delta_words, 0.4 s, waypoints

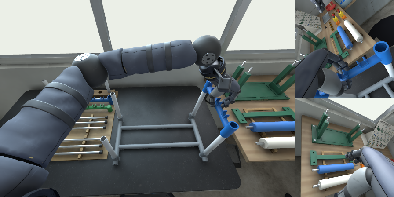R 470 268 208, 0 100 0, 56 0 83, 96, tips 15 -12 123, 21 106 124, 4 106 125, -13 107 122, -28 104 102. L 252 350 280, 1 100 -2, -100 1 -1, 14, tips 14 -32 124, 24 -61 125, 6 -62 125, -10 -43 56, -22 -42 51. Base. Head 6 49. Camera 611, 0 75 66, 100 0 0

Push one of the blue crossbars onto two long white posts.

R right 0 L up 8 tipaway 0 close 14t501488496i499506498m500506497r500500500l500500500 B500500500 E501500
